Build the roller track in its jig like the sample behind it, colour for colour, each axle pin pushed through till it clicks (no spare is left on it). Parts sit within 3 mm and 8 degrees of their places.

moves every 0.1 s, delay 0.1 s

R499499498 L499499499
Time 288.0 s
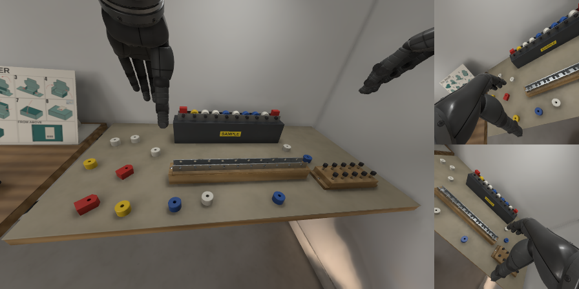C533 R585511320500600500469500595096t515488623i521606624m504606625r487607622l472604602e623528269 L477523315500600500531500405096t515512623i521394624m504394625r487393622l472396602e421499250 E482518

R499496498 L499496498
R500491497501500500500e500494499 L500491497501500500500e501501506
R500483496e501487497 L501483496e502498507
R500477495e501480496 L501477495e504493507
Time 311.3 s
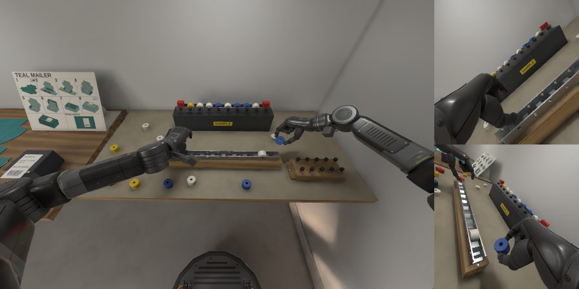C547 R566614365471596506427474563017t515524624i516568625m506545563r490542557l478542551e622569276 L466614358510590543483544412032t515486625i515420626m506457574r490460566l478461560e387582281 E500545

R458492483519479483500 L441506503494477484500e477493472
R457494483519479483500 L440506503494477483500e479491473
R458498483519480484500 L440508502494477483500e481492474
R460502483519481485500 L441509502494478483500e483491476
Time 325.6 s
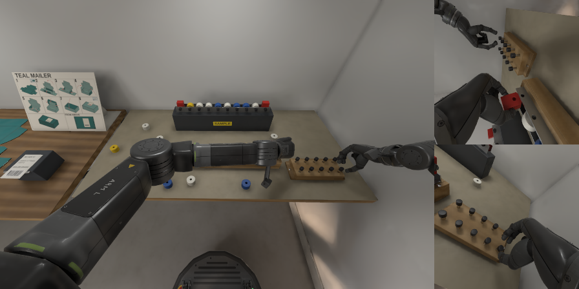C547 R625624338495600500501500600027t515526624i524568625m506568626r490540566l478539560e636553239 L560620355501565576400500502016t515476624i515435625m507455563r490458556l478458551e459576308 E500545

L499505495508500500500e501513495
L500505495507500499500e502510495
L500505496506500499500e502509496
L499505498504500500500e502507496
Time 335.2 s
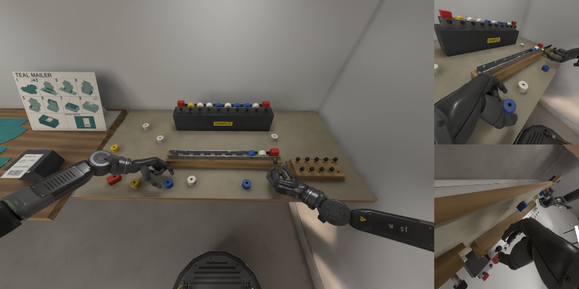C547 R562628335501510599407536497027t515526624i524568626m506568626r490540565l478539557e634568249 L448634329564567462449500414035t515488624i515419625m507457574r490460566l478461560e373582259 E500545

R530485500486519518500r500500501
R534483504484521520500l500500501
R536483507483522521500
R537484510483522521500
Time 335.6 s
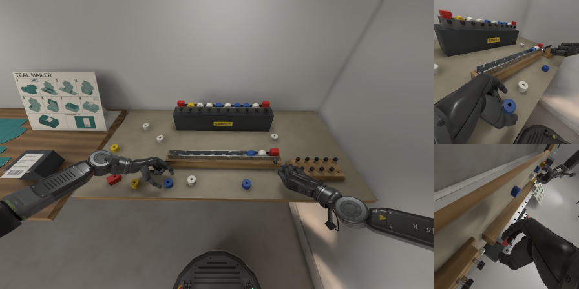C547 R573624334520531593402515516027t515526624i524568626m506568626r490540566l478539559e636561242 L448633329564567462449500414035t515488624i515419625m507457574r490460566l478461560e373582259 E500545

R536485511483522520500
R536486512483522520500
R534488512484521519500
R533490512485520518500
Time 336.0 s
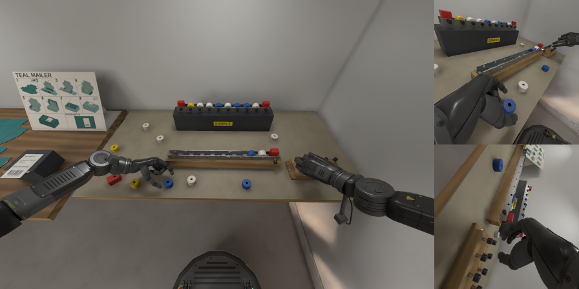C547 R588619337533558575410496543027t515526624i524568626m506568626r490540566l478539559e637554238 L448633329564567462449500414035t515488624i515419625m507457574r490460566l478461560e373582259 E500545

R532491511486519517500
R532492512486518518500
R533492513486519519500
R534493514485520519500
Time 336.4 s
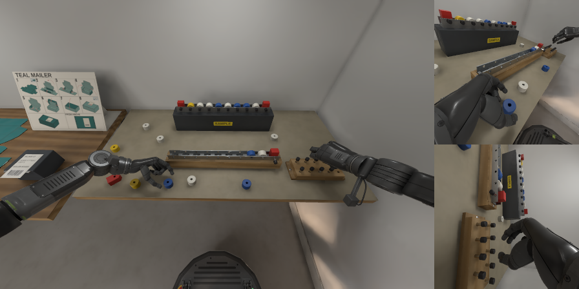C547 R602616341533579552427487567027t515526624i524568626m506568626r490540566l478539559e637552236 L448633329564567462449500414035t515488624i515419625m507457574r490460566l478461560e373582259 E500545

R537496515483522520500
R539500516482522522500
R538504516483522522500
R532510514485520520500
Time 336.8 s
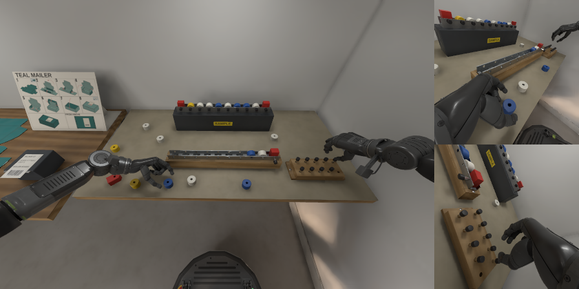C547 R616615346520595525453487587027t515526624i524568626m506568626r490540566l478539559e637554241 L448633329564567462449500414035t515488624i515419625m507457574r490460566l478461560e373582259 E500545

R525516511486518517500e495509523
R516517507489515513500e496505519
R508515503492511509500e497504514
R503510501496506505500
